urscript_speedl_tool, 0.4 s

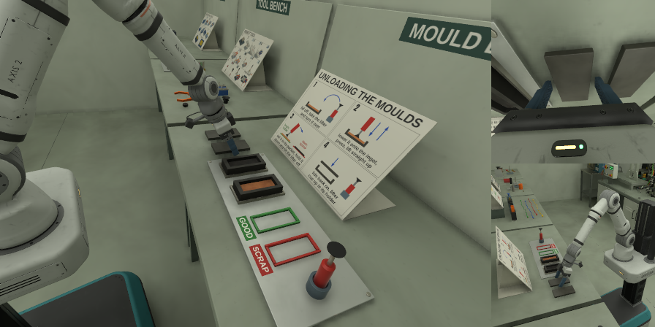R -11 437 722, 40 90 16, -36 0 93, 78. Base. Camera 452, 5 58 82, 100 -9 0

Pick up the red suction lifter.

speedl(in_tool([-0.006, -0.005, -0.029, 0.00, 0.00, 0.00]), a=5)
rq_move(74)
set_base([0.000, 0.000, 0.000])
